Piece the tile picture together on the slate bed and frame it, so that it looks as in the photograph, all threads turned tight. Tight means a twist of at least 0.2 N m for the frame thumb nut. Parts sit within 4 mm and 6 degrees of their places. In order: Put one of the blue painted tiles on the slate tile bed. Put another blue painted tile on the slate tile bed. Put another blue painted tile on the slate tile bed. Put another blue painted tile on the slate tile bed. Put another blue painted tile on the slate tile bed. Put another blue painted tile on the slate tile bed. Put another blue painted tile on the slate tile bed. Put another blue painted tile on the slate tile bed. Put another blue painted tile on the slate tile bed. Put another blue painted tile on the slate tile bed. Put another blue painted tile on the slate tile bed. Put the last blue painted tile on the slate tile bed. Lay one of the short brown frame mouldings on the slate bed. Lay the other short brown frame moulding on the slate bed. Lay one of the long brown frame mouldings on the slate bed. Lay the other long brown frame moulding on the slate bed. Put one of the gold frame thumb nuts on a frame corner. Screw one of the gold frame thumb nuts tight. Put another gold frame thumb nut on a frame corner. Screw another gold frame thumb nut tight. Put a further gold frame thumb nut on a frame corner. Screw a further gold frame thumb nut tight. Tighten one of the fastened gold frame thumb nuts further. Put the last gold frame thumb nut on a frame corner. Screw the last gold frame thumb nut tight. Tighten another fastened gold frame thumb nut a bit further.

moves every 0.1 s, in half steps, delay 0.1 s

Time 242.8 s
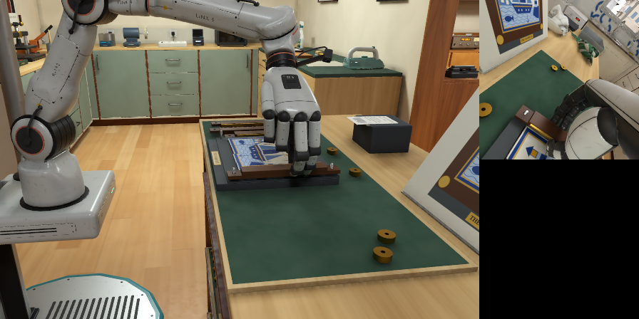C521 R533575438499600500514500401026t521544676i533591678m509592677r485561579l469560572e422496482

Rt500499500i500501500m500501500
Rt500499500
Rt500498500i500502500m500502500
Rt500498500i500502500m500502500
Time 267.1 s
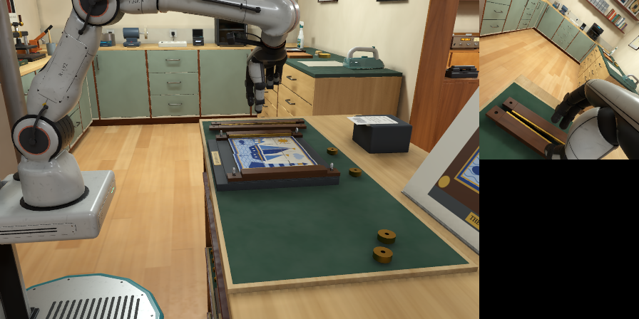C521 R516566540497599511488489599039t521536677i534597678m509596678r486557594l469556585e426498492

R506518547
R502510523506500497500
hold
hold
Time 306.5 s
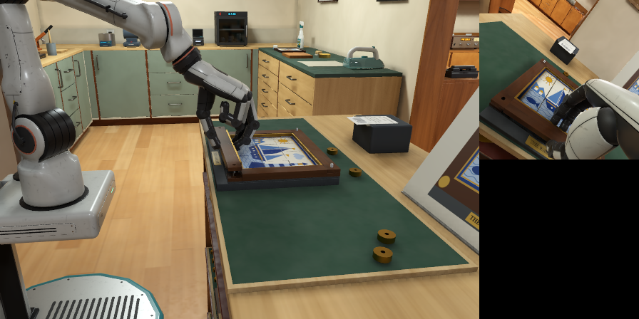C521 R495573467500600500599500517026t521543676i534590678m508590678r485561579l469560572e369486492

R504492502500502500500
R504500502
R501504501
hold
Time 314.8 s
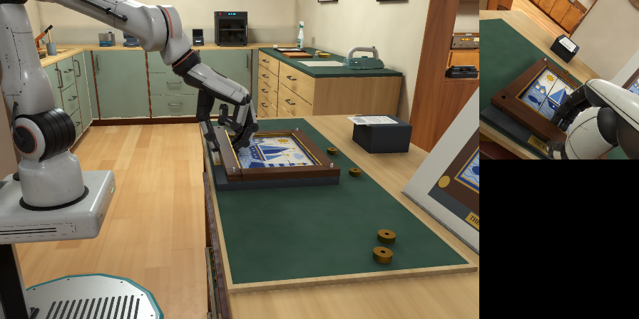C521 R495574467500600499599500516026t521543676i533590677m509590678r485561579l469560572e369486492

R500504497
R497504497497500500500
R496504498
R497506500
R499506501497500500500
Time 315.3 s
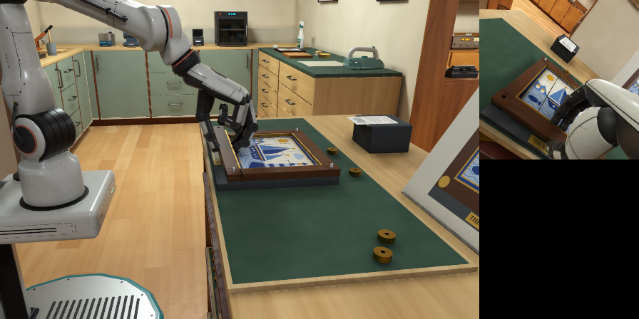C521 R495574467501600498599500516026t521543676i533590677m509590678r485561579l469560572e368486492

hold
R499508499
hold
hold
R503496497501500501500
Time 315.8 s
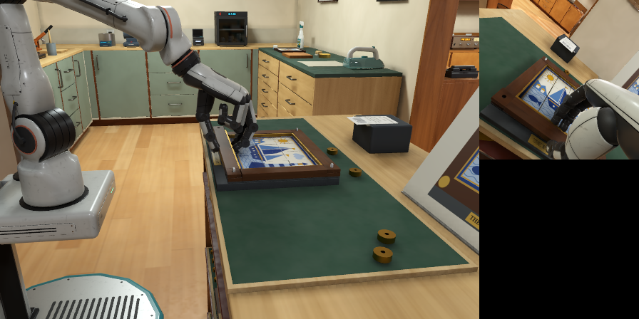C521 R495574467501600497599499516026t521543676i533590677m509590678r485561579l469560572e368486492

R506486497506498503500
R504486496
hold
R497498497
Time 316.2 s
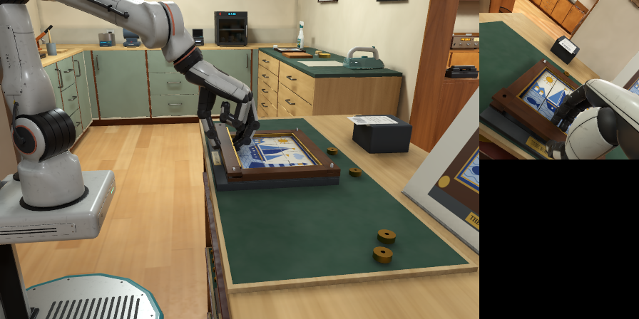C521 R496573467500600500599500517026t522543676i533590677m509590678r485561579l469560572e370486492

R497500497
hold
R501498499
R504498499
R504500499
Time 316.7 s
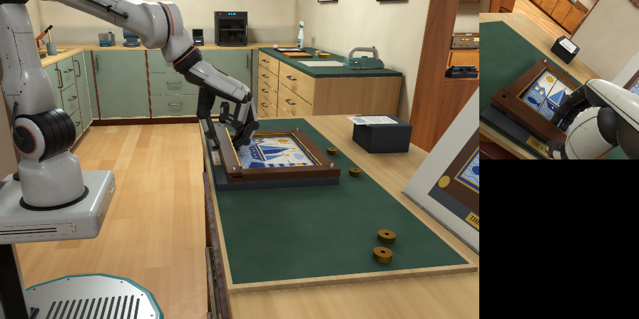C521 R495573467500600500599500517026t522543676i533590677m509590678r485561579l469560572e370486492

R504500499
hold
hold
R499500499
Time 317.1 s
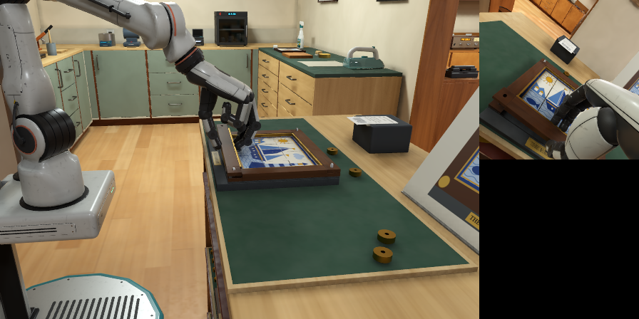C521 R496573467500600500599500517026t522543676i533590677m509589678r485561579l469560572e370486491

R497500497
R496500498
R496500498
R494500497
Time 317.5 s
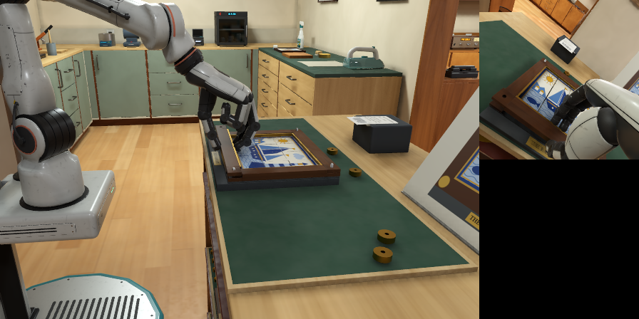C521 R496574467500600499599500517026t522543676i533590677m509590678r485561579l469560572e370486491

R497502497
R499504499
hold
hold
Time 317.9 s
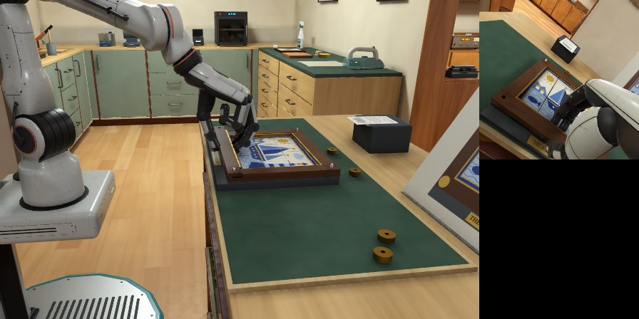C521 R495574467500600499599500517026t522543676i533590677m509590678r485561579l469560572e370486492

hold
R500500497500502500500
R501500499
R501500499500502500500
R501502499t500527491i499488496
R501502499499502499500
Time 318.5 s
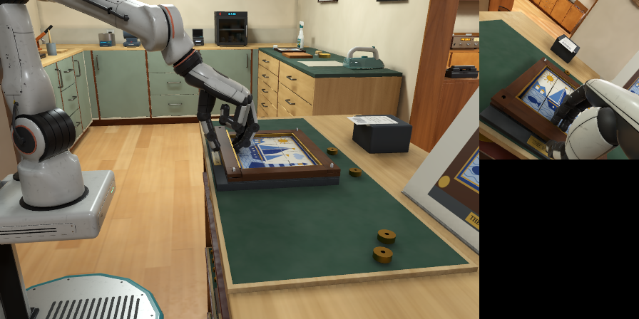C521 R496574467500600500599500516026t522542676i533590677m509590678r485561579l469560572e370486491

hold
hold
R501502499499502501500
R500502500497502500500
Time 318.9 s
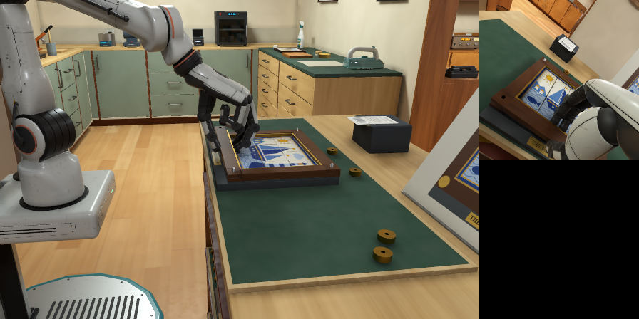C521 R496574467500600499599500515026t521542676i534590677m509590678r485561579l469560572e369486492

hold
hold
R499502499497498500500
hold
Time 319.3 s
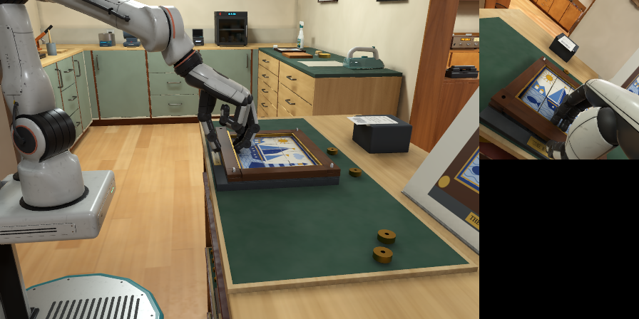C521 R496575467500600498599500514026t521542676i534590677m509590678r485561579l469560572e369486492

R499502499497500500500
hold
hold
R499500499499500499500
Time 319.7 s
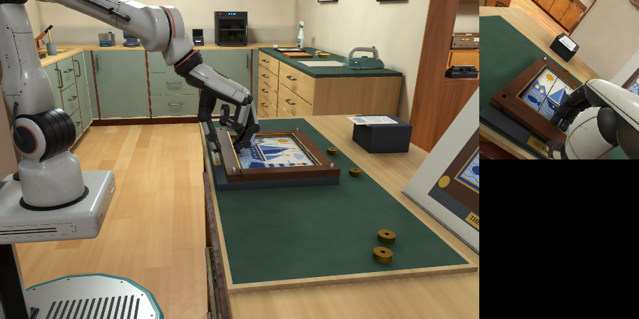C521 R496575467500600497599500515026t521543676i534590677m509590678r485561579l469560572e369486492

R500498500496500498500
R499498501
R499496501494500500500
hold
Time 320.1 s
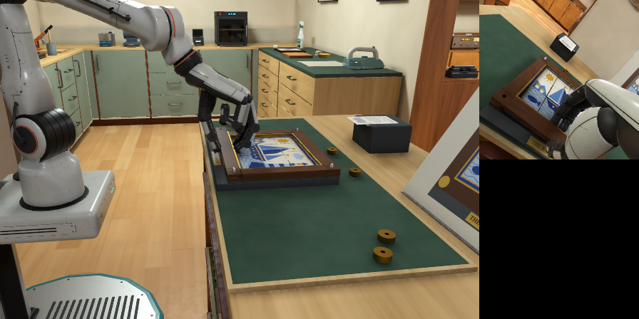C521 R496575467501600495599500515026t521542676i534590677m509590678r485561579l469560572e368486492

R499496501
R499498501499500499500
R500500500
R499502499
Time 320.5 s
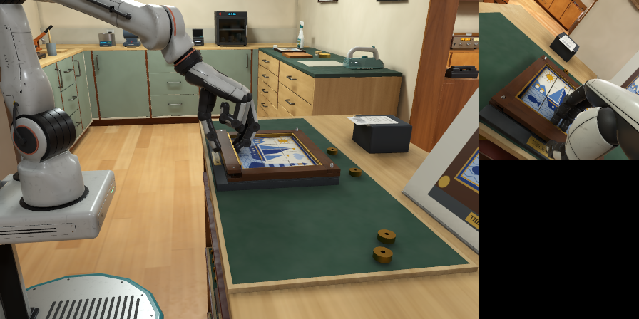C521 R496574468501600492599500515026t521542676i534590677m509590678r485561579l469560572e367486492

R499502499499498501500
R499502499
hold
hold
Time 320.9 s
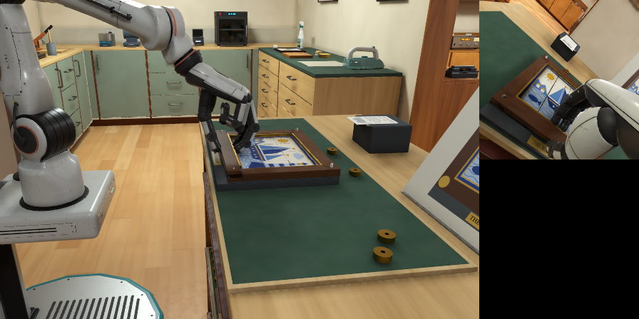C521 R496575468501600492599500515026t521543676i534590677m509590678r485561579l469560572e367486492

R497502500
R496502498t501520494i499491498m500488495
Rt500507498i500497499m500496498
R496502498500500500500t500499500i500501500m499500500
Rt500498500m500501500
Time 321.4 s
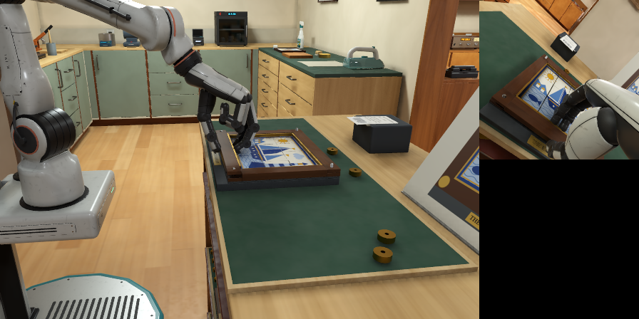C521 R496575467501600492599500515027t522542676i534591677m509591679r485561579l469560572e367486492

Rt500498500i500501500m500501500
R499502499t500498500i500502500m500501500
Rt500496500i500505500m500505499r500499502l500499502
Ri500506500m500505499l500500504
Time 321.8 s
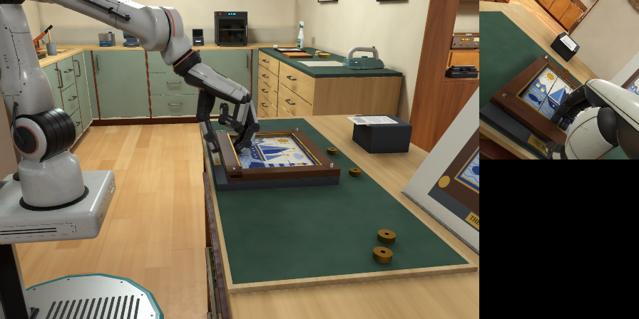C521 R496575467501600492599500515034t521539676i534594677m509594679r485560580l469559573e367486492

Ri500507501r500497508l500498505
Ri500506501m500501500r500498506l501497508
Ri500506501m500499500
R500498500r500500503l502498504
